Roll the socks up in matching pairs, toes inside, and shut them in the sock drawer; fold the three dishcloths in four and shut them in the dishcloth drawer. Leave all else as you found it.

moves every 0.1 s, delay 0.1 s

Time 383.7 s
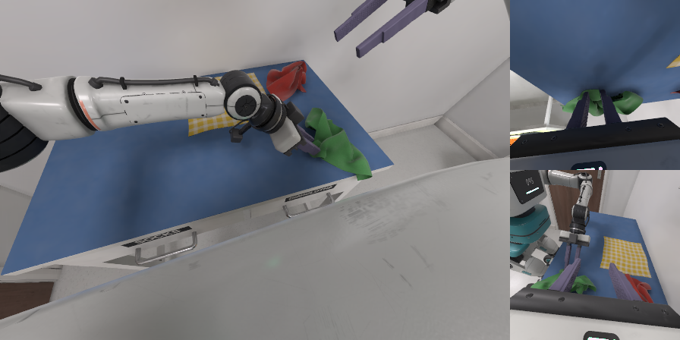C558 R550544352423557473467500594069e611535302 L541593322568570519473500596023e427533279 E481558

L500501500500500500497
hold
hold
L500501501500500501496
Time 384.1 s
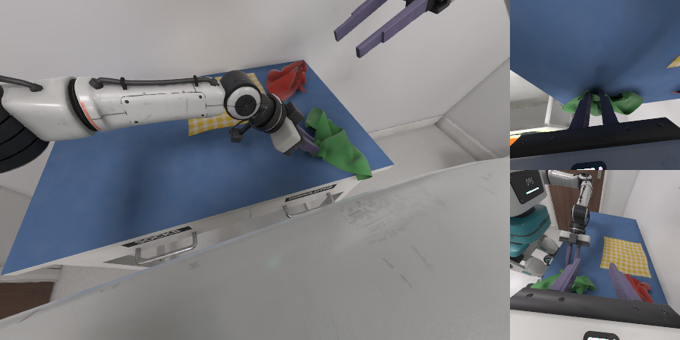C558 R550544352423557473467500594069e611535302 L541593322569570519473500596020e427533279 E481558

hold
L500501500
hold
L500501500500500500496
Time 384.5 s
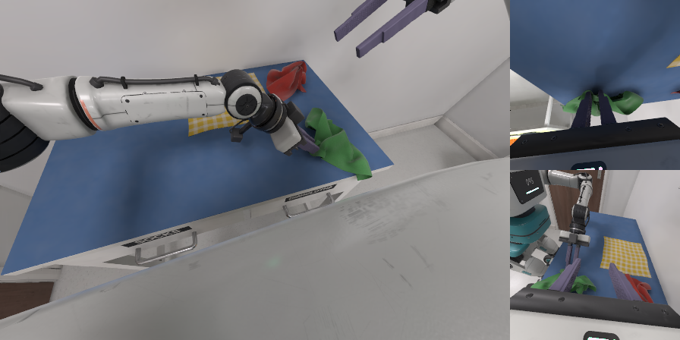C558 R550544352423557473467500594069e611535302 L541593322568571519473500596016e428533279 E481558

hold
L500501500500500500497
hold
L500501501501500500497
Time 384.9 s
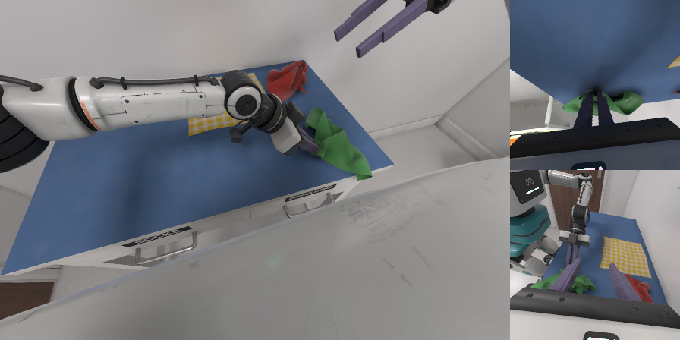C558 R550544352423557473467500594069e611535302 L541593322568571518474500596011e427533279 E481558

hold
hold
hold
L500501500500500501497
hold
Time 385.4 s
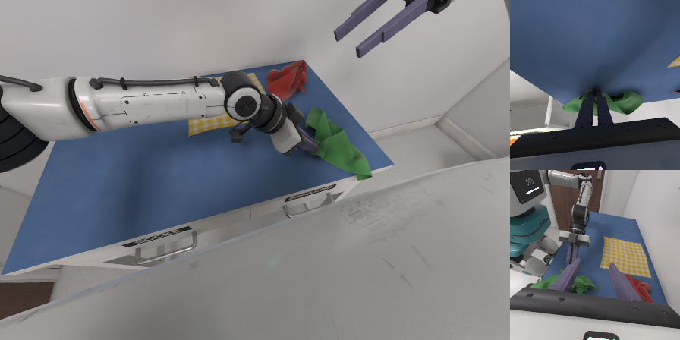C558 R550544352423557473467500594069e611535302 L541593322569570519474500596009e427533279 E481558

hold
hold
L500500501
hold
hold
L500500500
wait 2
L499498500
L497496500
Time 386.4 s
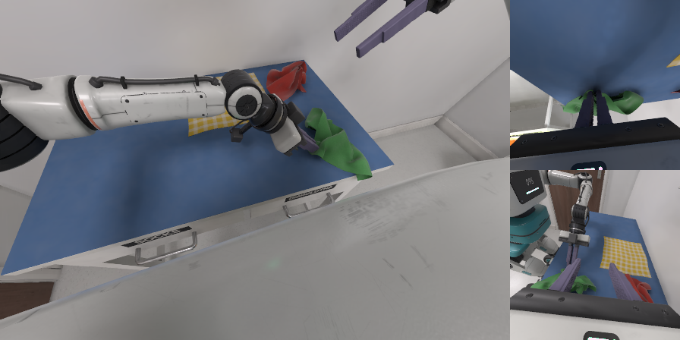C558 R550544352423557473467500594069e611535302 L541593322568571519474500596008e428533279 E481558

L496493500
L495492499
L495491499
L495491499
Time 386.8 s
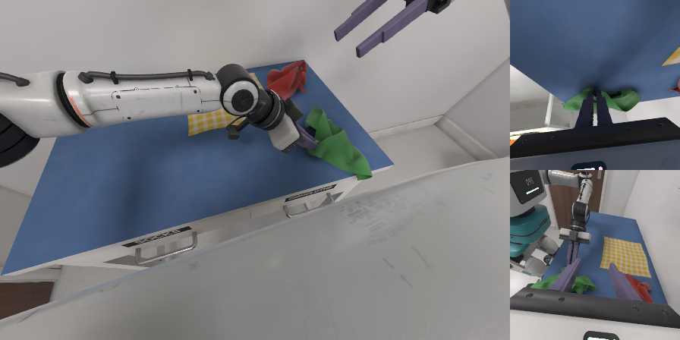C558 R550544352423557473467500594069e611535302 L539590322568571519474499596008e426531278 E481558

L493489499
L492486499
L490484498e490489496
L489482498
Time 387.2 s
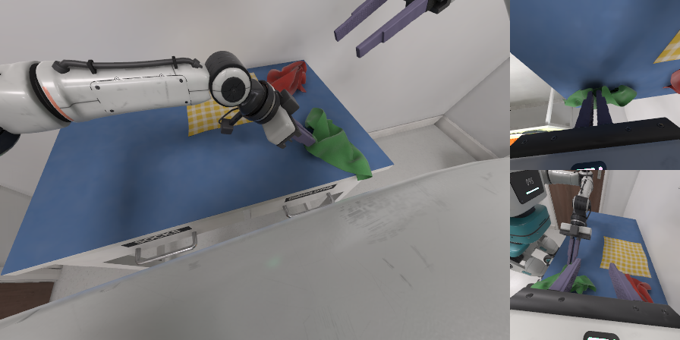C558 R550544352423557473467500594069e611535302 L536585321568571519474499596008e423529277 E481558

L489482498
L490483498
L492486498
L494489499
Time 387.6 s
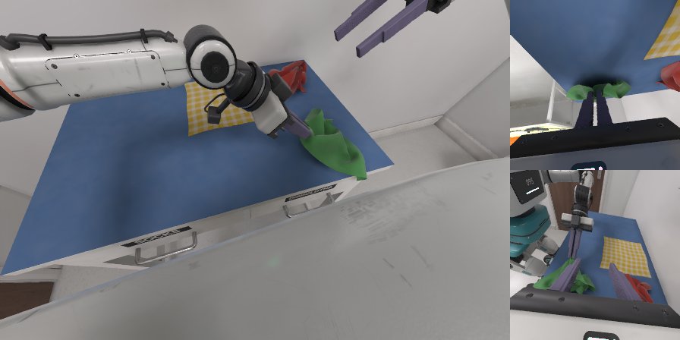C558 R550544352423557473467500594069e611535302 L532577320568571519474499596008e418525275 E481558

L497494500
L499498500
hold
hold
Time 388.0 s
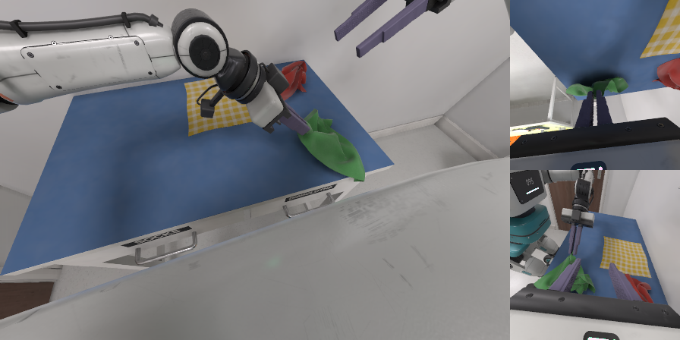C558 R550544352423557473467500594069e611535302 L530574320568571519474499596008e416523275 E481558

hold
L499499500
L495493499499499501500
L489485497499499502500
L484480496499500503500e491483493
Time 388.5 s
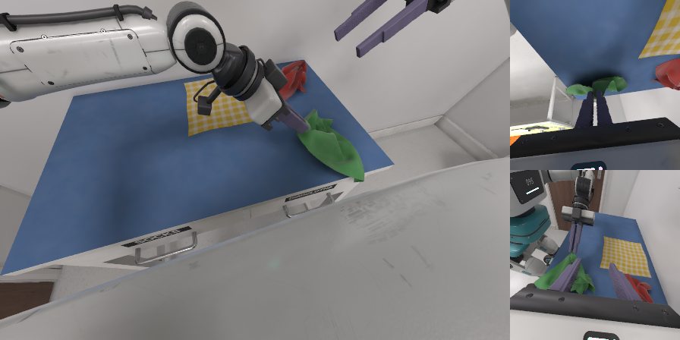C558 R550544352423557473467500594069e611535302 L529572320567571519473500596008e416523274 E481558

L482477496499500504500
L480474495498499505500
L478472495498499505500
L478471495498499505500
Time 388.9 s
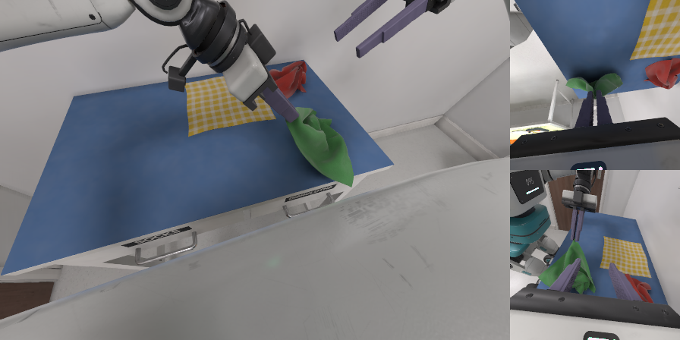C558 R550544352423557473467500594069e611535302 L520561317562576518472500596008e412515271 E481558

L477471496498499505500
L477471496499499505500
L478472495499499505497e495481489
L478472495498499505500e497481490
